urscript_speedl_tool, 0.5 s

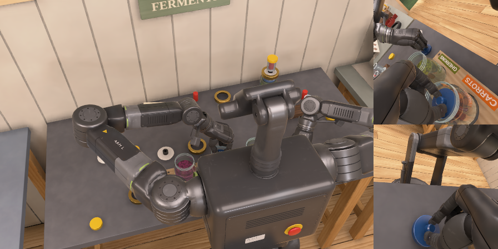R 368 1105 777, 0 100 0, -42 0 -91, 6, tips 15 26 125, 17 51 125, 6 44 67, -10 40 59, -21 40 54. L 73 1002 755, 0 100 1, -100 0 3, 4, tips 16 -31 124, 16 -56 126, 7 -45 62, -10 -43 55, -22 -42 51. Base. Camera 1134, -4 75 66, 100 5 0

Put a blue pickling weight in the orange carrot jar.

speedl(in_tool([0.000, 0.000, 0.000, 0.00, 0.00, 0.00]), a=5) # right
rq_move(255) # right
set_thumb([0.000, 0.000, 0.000]) # right
set_index([0.000, 0.000, 0.000]) # right
set_middle([0.000, 0.002, -0.006]) # right
set_ring([0.000, 0.000, -0.003]) # right
set_little([-0.001, 0.001, -0.002]) # right
speedl(in_tool([-0.001, 0.000, 0.014, 0.00, 0.00, 0.00]), a=5) # left
rq_move(255) # left
set_thumb([-0.002, 0.002, 0.002]) # left
set_index([0.000, 0.000, 0.000]) # left
set_middle([0.000, 0.000, 0.000]) # left
set_ring([0.000, 0.000, 0.000]) # left
set_little([0.000, 0.000, 0.000]) # left
set_base([0.000, 0.000, 0.000])
